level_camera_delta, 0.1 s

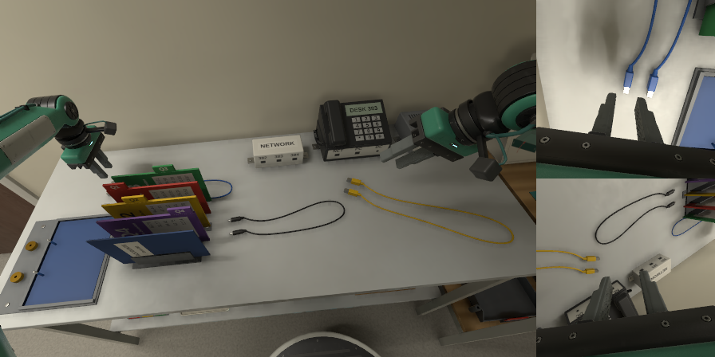R 232 409 341, -52 83 20, -85 -53 -4, 36. L -494 570 468, 0 100 1, 0 1 -100, 25. Base. Camera 643, -4 80 59, 100 5 0

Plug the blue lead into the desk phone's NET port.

R500500500 L492526500500500500500 B500500500
